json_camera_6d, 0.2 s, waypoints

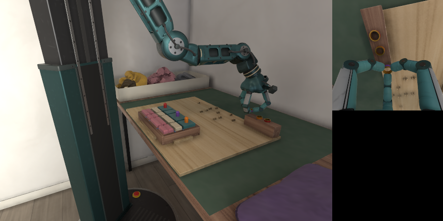R 345 6 770, 2 93 38, -97 -7 22, 16, tips 0 -16 135, 14 8 135, -14 8 135. Base. Camera 374, -2 -93 -37
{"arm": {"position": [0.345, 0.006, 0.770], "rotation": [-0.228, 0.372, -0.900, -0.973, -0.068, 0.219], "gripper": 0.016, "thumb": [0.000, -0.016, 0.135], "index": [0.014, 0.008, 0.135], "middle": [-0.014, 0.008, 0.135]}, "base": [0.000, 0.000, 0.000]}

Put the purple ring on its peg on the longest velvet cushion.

{"arm": {"position": [0.299, -0.008, 0.764], "rotation": [-0.227, 0.372, -0.900, -0.974, -0.069, 0.218], "gripper": 0.001, "thumb": [0.000, -0.008, 0.130], "index": [0.002, 0.002, 0.126], "middle": [-0.002, 0.002, 0.126]}, "base": [0.000, 0.000, 0.000]}
